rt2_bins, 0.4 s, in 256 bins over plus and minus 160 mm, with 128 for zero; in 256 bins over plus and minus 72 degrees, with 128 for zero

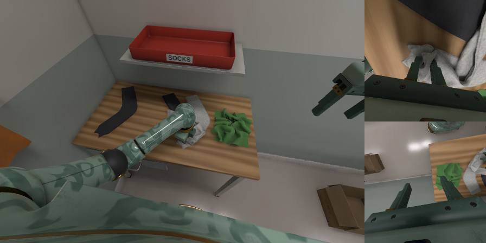R 412 -321 1161, 0 -1 -100, -8 100 -1, 69. L 448 64 816, 7 -2 -100, 95 -30 7, 25. Base. Head 11 54. Camera 115 14 1433, 57 12 -81, 20 -98 0

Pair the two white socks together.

0 128 128 128 128 128 128 95 127 128 129 128 128 128 210 128 128 128 128 128
